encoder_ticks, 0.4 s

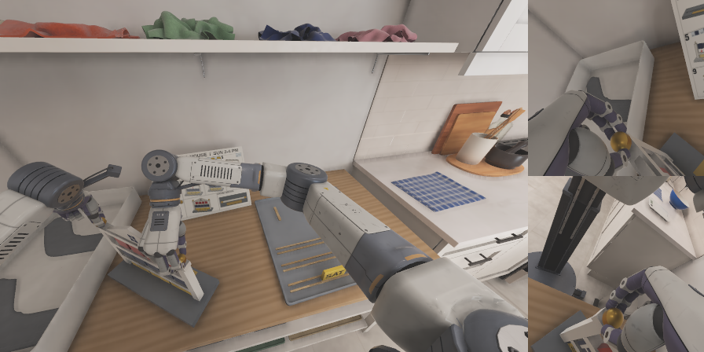R joints 83 6 -77 80 118 -98 -84, 423 70 239, 0 0 -100, -95 32 0, 17, tips 16 30 123, 24 62 124, 7 63 125, -10 41 63, -21 39 57. L joints 64 43 -50 98 37 -98 62, 634 290 242, 0 0 -100, -88 -47 0, 17, tips 15 -31 124, 24 -63 125, 6 -63 125, -10 -40 63, -21 -40 57. Torso joints 767. Base. Head -22 35. Camera 132 -32 645, 76 -30 -57, -37 -93 0
2994,2119,1167,2953,3393,933,1095,17,16,30,123,24,62,124,7,63,125,-10,41,63,-21,39,57,2777,2540,1483,3160,2474,928,2758,17,15,-31,124,24,-63,125,6,-63,125,-10,-40,63,-21,-40,57,767,0,0,2048,1802,2447

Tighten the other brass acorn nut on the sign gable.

2992,2180,1166,3029,3379,1049,1257,3,16,46,119,22,55,122,6,53,121,-10,41,59,-21,40,53,2761,2587,1503,3173,2563,1040,2583,3,17,-50,117,22,-51,121,6,-53,121,-10,-41,58,-21,-40,53,767,0,0,2048,1802,2447
